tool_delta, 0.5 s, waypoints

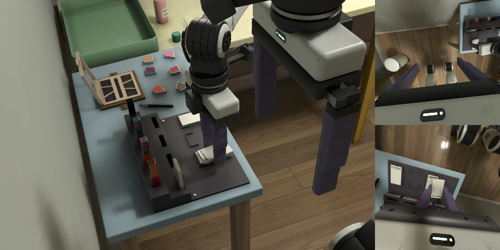R -3 643 618, 0 100 -1, 41 0 -91, 35. L 91 380 372, 0 100 0, -34 0 94, 128. Base. Camera 691, -6 68 73, 100 9 0

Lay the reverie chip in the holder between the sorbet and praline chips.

R510416514500500512495 L500500500 B500500500
